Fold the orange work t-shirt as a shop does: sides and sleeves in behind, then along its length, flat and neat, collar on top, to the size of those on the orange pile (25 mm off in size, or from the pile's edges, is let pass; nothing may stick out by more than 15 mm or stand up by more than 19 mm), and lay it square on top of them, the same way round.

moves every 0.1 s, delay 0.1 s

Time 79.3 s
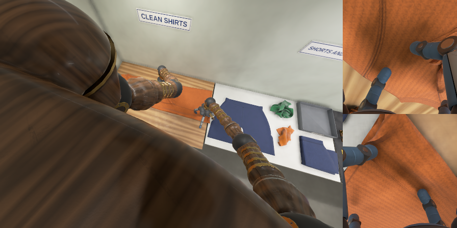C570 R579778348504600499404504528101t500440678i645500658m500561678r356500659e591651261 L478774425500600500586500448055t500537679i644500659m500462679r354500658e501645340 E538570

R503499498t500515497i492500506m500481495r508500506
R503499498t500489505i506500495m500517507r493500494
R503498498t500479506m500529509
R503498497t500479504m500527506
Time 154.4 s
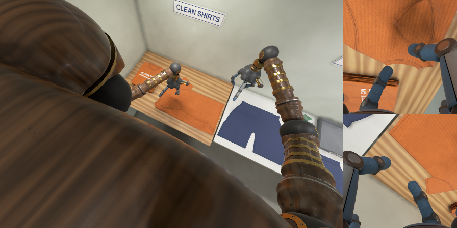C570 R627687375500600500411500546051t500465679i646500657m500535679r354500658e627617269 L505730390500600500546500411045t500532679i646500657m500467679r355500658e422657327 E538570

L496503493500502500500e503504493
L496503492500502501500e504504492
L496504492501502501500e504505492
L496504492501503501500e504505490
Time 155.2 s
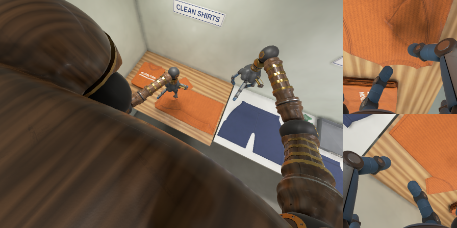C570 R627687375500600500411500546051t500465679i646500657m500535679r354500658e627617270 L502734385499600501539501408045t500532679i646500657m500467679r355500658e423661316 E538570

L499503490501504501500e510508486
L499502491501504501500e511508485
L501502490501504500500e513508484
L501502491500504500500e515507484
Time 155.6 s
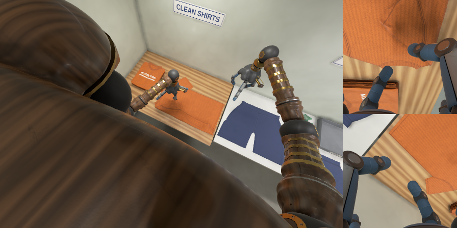C570 R627686375500600500411500546051t500465679i646500657m500535679r354500658e627617270 L501736382498600502533503406045t500532679i646500657m500467679r355500658e426664309 E538570

L503502491500504501500e518508484
L505502491500504501500e519508484
L507502490500504500500e521508483
R500499498 L510503489499505499500e524508483
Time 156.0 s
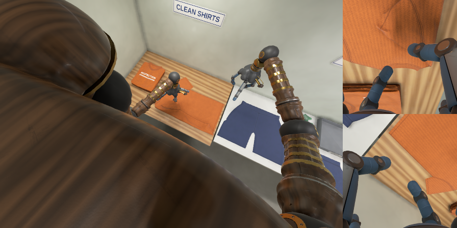C570 R627687375500600500411500546051t500465679i646500657m500535679r354500658e627617270 L503737378498600502527503404045t500532679i646500657m500467679r355500658e431667302 E538570

L513504489498505499500e528508485
L516505488498504500500e531507486
L519505488497504499500e534506487
L523504488496505498500e536505489
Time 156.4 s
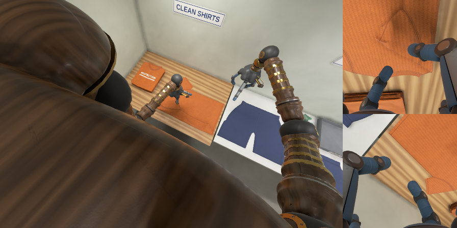C570 R627686375500600500411500546051t500465679i646500657m500535679r354500658e627617270 L509740374500600499520499402045t500532679i646500657m500467679r355500658e440670295 E538570

L527504489496506498500e538504492
L531503490496506498500e540502495
L533501492496505497500e541501498
L534499495496506496500
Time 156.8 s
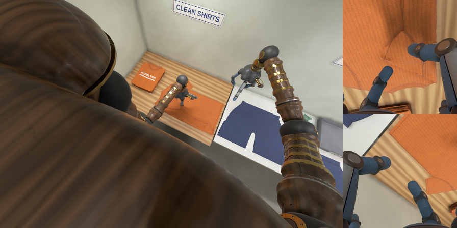C570 R627687375500600500411500546051t500465679i646500657m500535679r354500658e627617270 L522742369503600493511492401045t500532679i646500657m500467679r355500658e454672291 E538570

L534496500497506496500
L534492503497506497500e540496508
L534489508498507497500e539494512
L533486514499507496500e538492516
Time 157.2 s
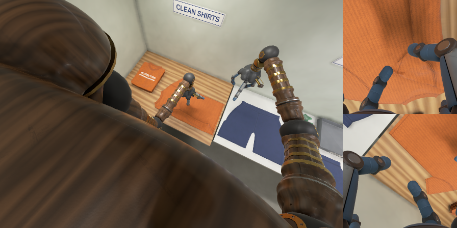C570 R627686375500600500411500546051t500465679i646500657m500535679r354500658e627617270 L537739370507599487501487401045t500532679i646500657m500467679r355500658e469671292 E538570

L532484516500507496500e536491518
L529483519500507496500e533490520
L526480523501507497500e531488524
L523478527502506497500e529487526
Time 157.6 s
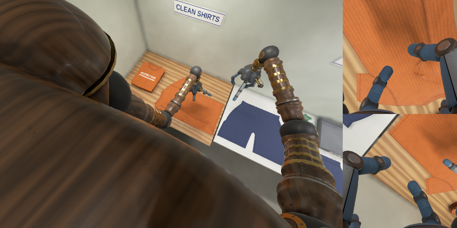C570 R627687375500600500411500546051t500465679i646500657m500535679r354500658e626617270 L551733378512598485489486402045t500532679i646500657m500467679r355500658e484667299 E538570

L519476529502506498500e526486528
L516475531502506498500e523485530
L513474534503506498500e521483530
L508474536504506499500e518483531
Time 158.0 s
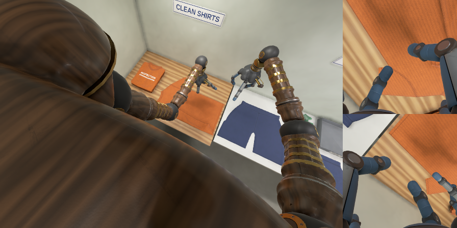C570 R627686375500600500411500546051t500465679i646500657m500535679r354500658e626617269 L559722391513598486479489403045t500532679i646500657m500467679r355500658e494662310 E538570

L504473536504506500500e515483532
L500474536504505500500e512482532
L497474537504505500500e510481531
L493475536504505501500e507482531
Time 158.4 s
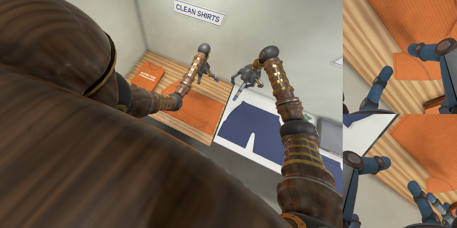C570 R627687375500600500411500546051t500465679i646500657m500535679r354500658e626617269 L561711408512599490471494405045t500532679i646500657m500467679r355500658e500655323 E538570

L489477535504505501500e505482530
L486478534503504501500e503482529
L484479532503504502500e501483528
L481481530503503503500e499484526
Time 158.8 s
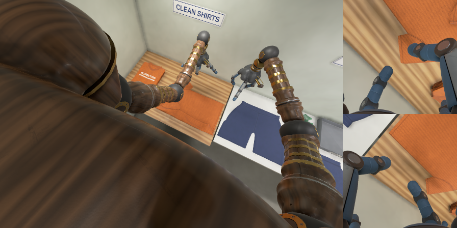C570 R626687374500600500411500546051t500465679i646500657m500535679r354500658e626617269 L556701424510599494464498407045t500532679i646500657m500467679r355500658e501648335 E538570

L480483528503503502500e498484524
L480484526502503502500e497484523
L480485524502503502500
L481487521502503503500
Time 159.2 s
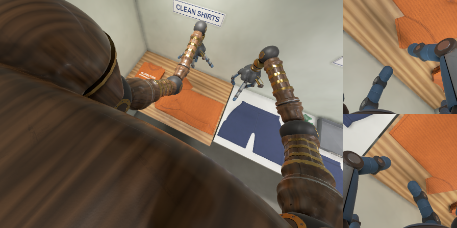C570 R627687374500600500411500546051t500465679i646500657m500535679r354500658e627617269 L548694437506600497459499409045t500532679i646500657m500467679r355500658e500643344 E538570

L481488518502502503500
L482489517502502502500
L484490514
L486491511501501502500
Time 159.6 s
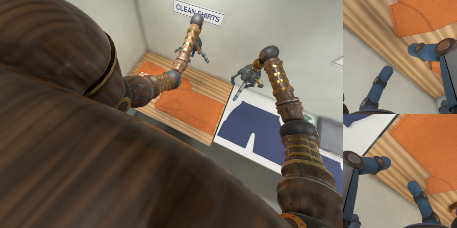C570 R626686374500600500411500546051t500465679i646500657m500535679r354500658e627617269 L540690446503600499456500410045t500532679i646500657m500467679r355500658e498639350 E538570

L488492509501501502500
L490494507501501501500
L492496504501501501500
L495497502
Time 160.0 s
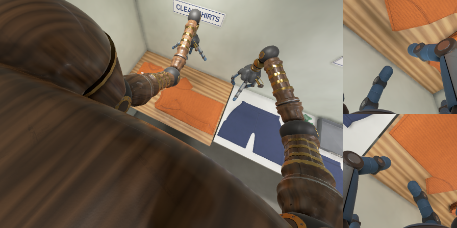C570 R627686374500600500411500546051t500465679i646500657m500535679r354500658e627617269 L535687450501600500454500411045t500532679i646500657m500467679r355500658e496636354 E538570

hold
hold
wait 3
L499498498
hold
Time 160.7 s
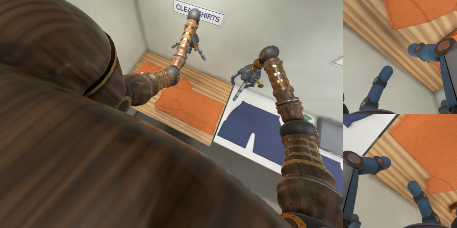C570 R627686374500600500411500546051t500465679i646500657m500535679r354500658e627617269 L534687451500600500454500411045t500532679i646500657m500467679r355500658e496636354 E538570

hold
L500499497
hold
L500499498
R500501498 L500500499
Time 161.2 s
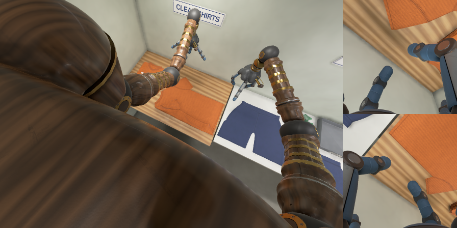C570 R627686374500600500411500546051t500465679i646500657m500535679r354500658e627617269 L534687451500600500454500411045t500532679i646500657m500467679r355500658e496636354 E538570

R500505498e499501506 L500504499e500500506
R500510498e499506506 L499509498e500506506
R500513498e499512505 L499513498e501511505
R500517499e498515505 L500516499e502513505
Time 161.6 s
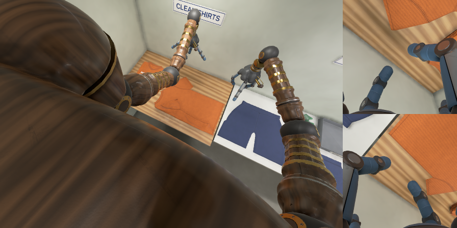C570 R627687374500600500411500546051t500465679i646500657m500535679r354500658e627617269 L534687451500600500454500411045t500532679i646500657m500467679r355500658e496636355 E538570

R500521499e497518505 L500521498e502515504
R499524498e496519505 L500524498e502515504
R499521498e497518505 L499521498e502515504
R499518498e498517505 L499517498e502515504
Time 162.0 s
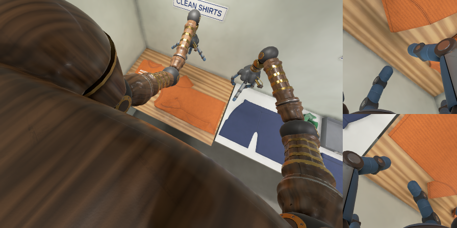C570 R627688374500600500411500546051t500465679i646500657m500535679r354500658e627617269 L534689451500600500454500411045t500532679i646500657m500467679r355500658e495636354 E538570

R500517498e498517505 L500517498e502514505
R500518498e498517505 L500518498e502514505
R500518498e498517505 L499517499e502514505
R499519498e498517505 L500518499e502514505
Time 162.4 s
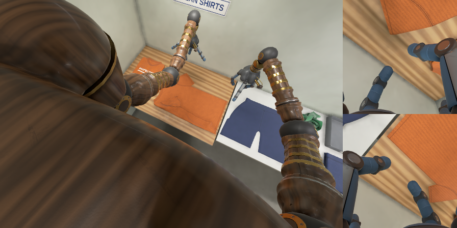C570 R627688374500600500411500546051t500465679i646500657m500535679r354500658e627617269 L534689451500600500454500411045t500532679i646500657m500467679r355500658e495636354 E538570

R499518498e498517505 L500518499e502514504
R500517499e498517505 L500518498e503514504
R500517499e498517505 L500517498e502514504
R500518498e498517505 L499517498e502514504
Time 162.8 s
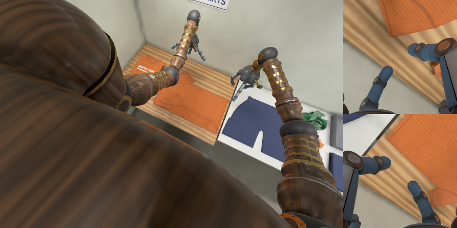C570 R627688374500600500411500546051t500465679i646500657m500535679r354500658e627617269 L534689451500600500454500411045t500532679i646500657m500467679r355500658e495636354 E538570

R500518498e498516505 L499517498e502514504
R500517498e498516505 L500517498e502514504
R499517498e498517505 L500517499e502514505
R499518498e498517505 L500517499e502514505
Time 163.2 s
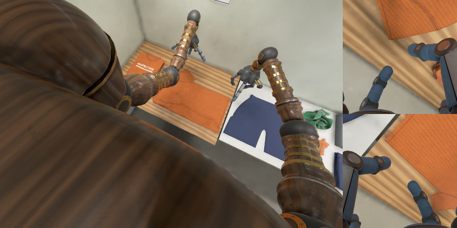C570 R627688374500600500411500546051t500465679i646500657m500535679r354500658e627617269 L534689451500600500454500411045t500532679i646500657m500467679r355500658e495636354 E538570

R500518499e498517505 L500517498e502514504
R500517499e498516505 L499517498e502514504
R499518498e498517505 L499518498e502514504
R500517498e498517505 L500517499e502514504
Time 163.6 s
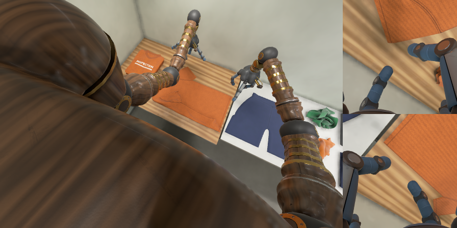C570 R627688374500600500411500546051t500465679i646500657m500535679r354500658e627617269 L534689451500600500454500411045t500532679i646500657m500467679r355500658e495636355 E538570

R500518498e498517505 L500518499e502515504
R500518499e498517505 L500518498e502515504
R500518499e498517505 L500517498e502515504
R499518499e498517505 L500517499e502515504
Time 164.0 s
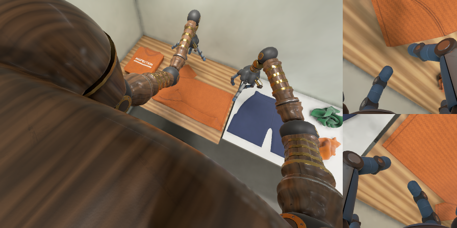C570 R627688374500600500411500546051t500465679i646500657m500535679r354500658e627617269 L534689451500600500454500411045t500532679i646500657m500467679r355500658e495636355 E538570

R499519498e498518505 L499519499e502515504
R500518498e497518504 L499519498e502515504
R500517498e498517504 L500516498e502514504
R499516499e498516505 L500515498e502514504
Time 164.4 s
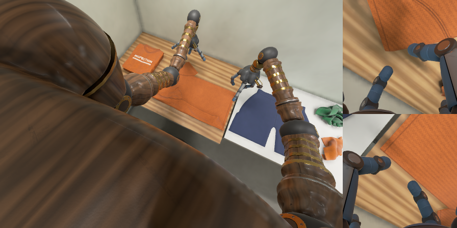C570 R627688374500600500411500546051t500465679i646500657m500535679r354500658e627617269 L534689451500600500454500411045t500532679i646500657m500467679r355500658e496636355 E538570

R500514499e499515505 L500514499e502514504
R500510498e500513505 L500510499e502512505
R500506498e499508504 L500505499e502506505
hold
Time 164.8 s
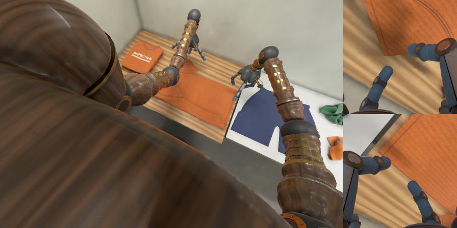C570 R627687374500600500411500546051t500465679i646500657m500535679r354500658e627616269 L534687451500600500454500411045t500532679i646500657m500467679r355500658e496636355 E538570

L499499498
hold
hold
hold
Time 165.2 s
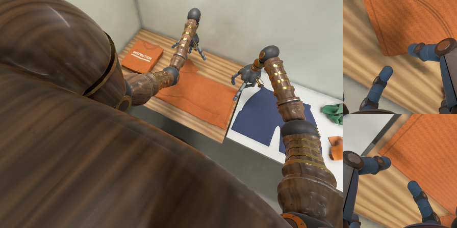C570 R627686374500600500411500546051t500465679i646500657m500535679r354500658e627616269 L534687451500600500454500411045t500532679i646500657m500467679r355500658e496636355 E538570

R500502500t500503500m500497500 L500502500t500497500m500503500
R501504501t500505500m500495500 L501503501t500495498i499500501m500508497r501500501
R502505501t500502500m500498500 L501505502t500499500i499500500m500502500r499500500
R502506501t500506498i498500501m500491497r502500502 L502506502500500500500t500496498i499500501m500507497r501500501
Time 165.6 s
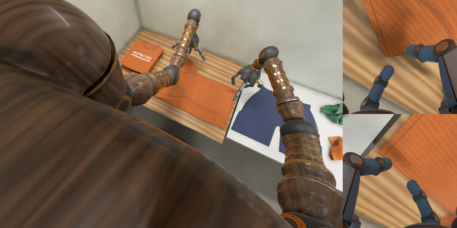C570 R627688375500600500411500546044t500469679i646500657m500532679r354500658e627616270 L535688452500600500454500411037t500529678i646500658m500472678r355500658e496636355 E538570

R503507502t500501500i499500500m500498500r499500500 L502507502t500490496i496500503m500515493r505500504
R503509502t500505498i499500501m500493497r502500502 L502507503t500500501i503500497m500501500r500500499
R503510502500500500500t500499501i502500499m500502501r500500499 L502509503t500498499i500500499m500504498r499500499
R503510502 L502510503t500506503i504500497m500490505r495500496
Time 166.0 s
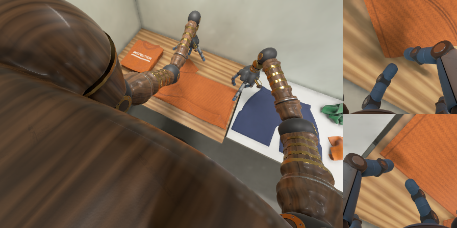C570 R629692376500600500411500546034t500473677i645500658m500526677r355500659e625616271 L535692454500600500454500411026t500525677i643500660m500479675r361500663e496634357 E538570

R503511502r496500497 L502511503r495500496
R503512503r497500497 L502512503r495500496
R503512502r496500496 L502512503r497500497
R502512501r498500498 L501511502r498500498
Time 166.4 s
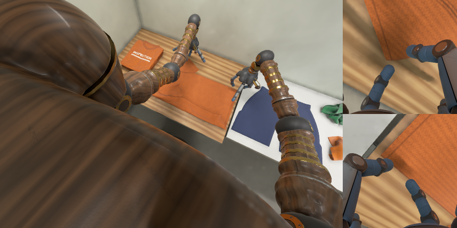C570 R630697378500600500411500546039t500471679i645500658m500529678r356500659e623617274 L536698455500600500454500411038t500529679i646500657m500471679r356500659e496632358 E538570

R501512500r499500499 L501511501
R501511500 L501511500
R501510500 L501510499500500500500
R500510500 L500509499
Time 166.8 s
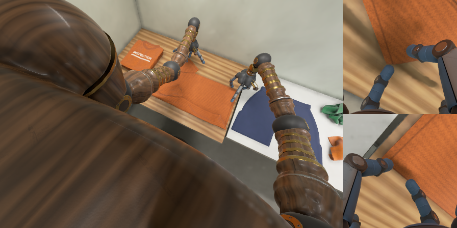C570 R631703379500600500411500546039t500471679i645500658m500529678r354500657e621617275 L537703456500600499454499411038t500529679i646500657m500471679r355500658e497631359 E538570

R501509499 L500508499
R500507499 L500507499
R500505499 L500505499
R500505499 L500504499
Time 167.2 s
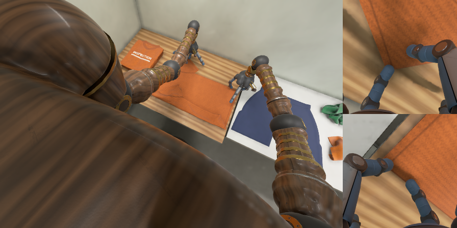C570 R631707379500600500411500546039t500471679i645500658m500529678r354500657e619618276 L537707457500600499454499411038t500529679i646500657m500471679r355500658e497630360 E538570

R500503498 L500503499
R500502498 L500502499
R500502498 L499501498
R500502498 L499501498
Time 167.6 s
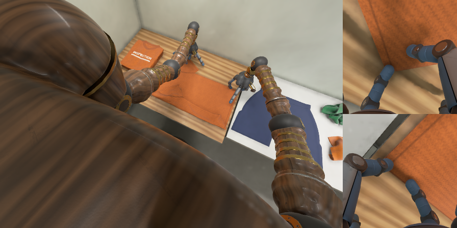C570 R631709379500600500411500546039t500471679i645500658m500529678r354500657e618619277 L537709457500600499454499411038t500529679i646500657m500471679r355500658e497629361 E538570

R500502498 L500502498
R500503499 L500502498
L499502498
Rm500501501
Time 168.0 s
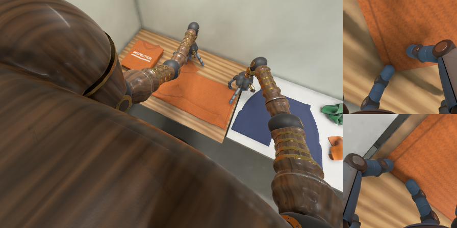C570 R632709380500600500411500546038t500471678i645500658m500529678r354500657e618619278 L538709458500600500454500411038t500529679i646500657m500472679r355500658e497629361 E538570

Rt500498501
Lm500498500
R499502498 Lm500499501
Rt500503501m500496501 L499502497t500496500m500504500
R498502499t500504501 L499502496
R497502499t500504500m500496500 L498502495t500496500m500504500
R496503500t500505500m500495500 L498502496t500496501m500504501
